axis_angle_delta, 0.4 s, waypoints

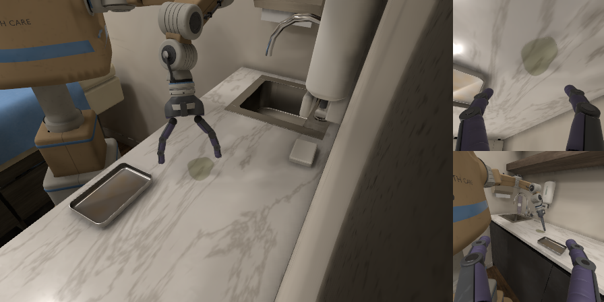R 282 -109 1125, 2 100 -7, 100 -2 7, 126, tips 0 -74 146, 0 74 147. L 443 396 978, 42 -3 -91, 14 99 4, 124, tips 0 71 146, 0 -70 147. Camera 929 341 1400, -73 23 -64, 28 96 3

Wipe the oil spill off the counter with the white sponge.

right position: 0.0 0.0 0.0; rotation: 0.17 -0.92 -0.34 0.1
left position: -1.3 13.0 -0.1; rotation: 0.01 -0.13 0.99 25.3; gripper: 12.4; thumb: 0.0 0.0 0.0; index: 0.0 0.0 0.0
